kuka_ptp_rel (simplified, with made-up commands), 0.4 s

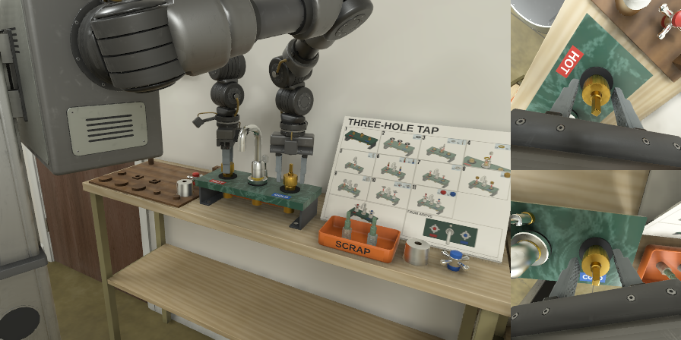R joints 105 8 -127 94 -54 13 -44, 533 -103 106, 0 0 -100, 63 -78 0, 51. L joints 97 12 -111 107 -70 1 139, 464 88 106, 0 0 -100, 70 71 0, 51. Torso joints 760. Base. Camera -148 -742 434, 62 72 -31, 76 -65 1

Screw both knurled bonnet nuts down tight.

R: PTP_REL {A1 -0.64, A2 0.34, A3 0.79, A4 -0.28, A5 -0.88, A6 -0.40, A7 -20.00}
R: GRIP(14.4)
L: PTP_REL {A1 -1.40, A2 0.35, A3 1.83, A4 -0.32, A5 -1.92, A6 -0.83, A7 18.98}
L: GRIP(11.4)
SET_torso({t1 1.2})
